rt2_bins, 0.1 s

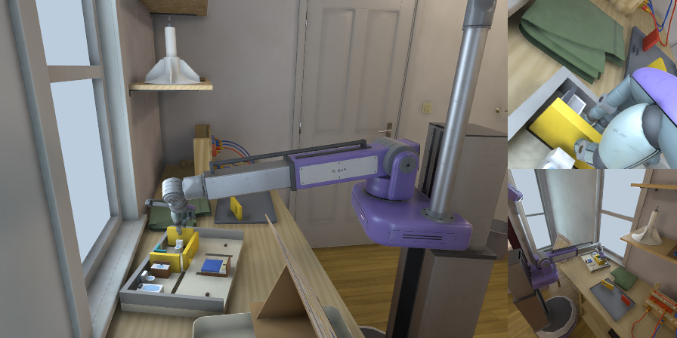R 778 48 899, 0 -1 -100, 7 -100 1, 10, tips 16 35 122, 23 61 123, 7 59 123, -8 30 71, -18 31 63. Base. Camera 424 1068 1471, 8 -95 -30, -100 -9 1

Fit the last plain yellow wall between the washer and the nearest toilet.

0 128 128 127 128 128 128 255 128 128 128 128 128 128 128 128 128 128 128 128 128 128 128 128 128 128
